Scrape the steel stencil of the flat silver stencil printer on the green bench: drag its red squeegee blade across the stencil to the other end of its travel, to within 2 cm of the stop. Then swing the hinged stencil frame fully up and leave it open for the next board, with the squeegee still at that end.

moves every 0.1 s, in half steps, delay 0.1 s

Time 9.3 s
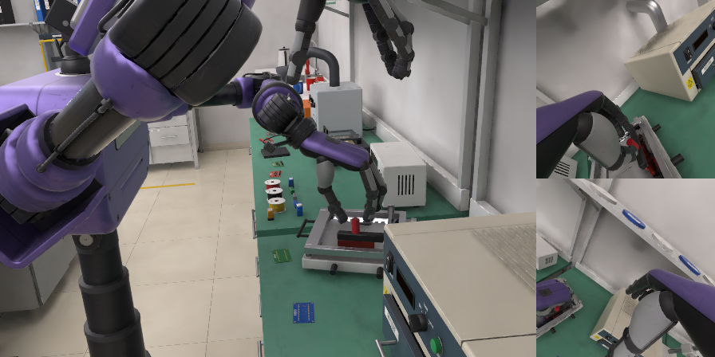C519 R534527491500600500600500505168t526481716i537682718m507683719r478684713l451681680e474499379 L548629549517598495405517527040t526451718i537385720m507385720r478384713l452380691e488566684

R498450501e521476518 L497452499e494504494
R498456501e519478514 L497460499e496500493
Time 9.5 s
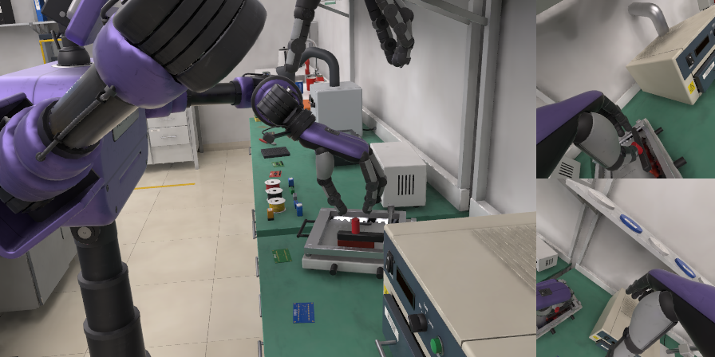C519 R534521491500600500600500505168t526481716i537682718m507683719r478684713l451681680e475495380 L548623549517598495405517527040t526451718i537385720m507385720r478384713l452380691e487566684

R497462499e518482513 L497464499e494498494
R496462500e517482511 L496462497e494496494
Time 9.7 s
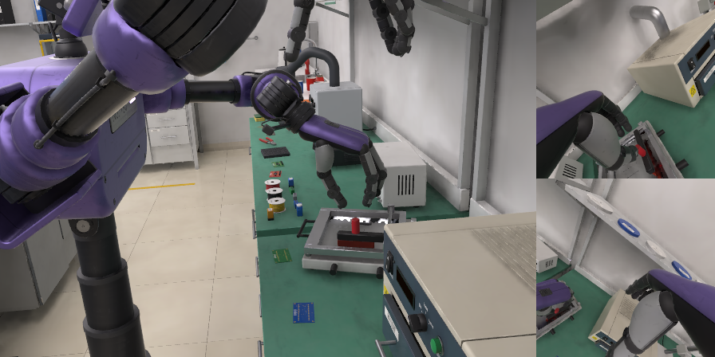C519 R535516491500600500600500505168t526481716i537682718m507683719r478684713l451681680e475491381 L548619550517599495405517527040t526451718i537385720m507385720r478384713l452380691e486565684

R496462500e516480509 L495464498e494494494
R496458502e517478511 L497458499e495492491
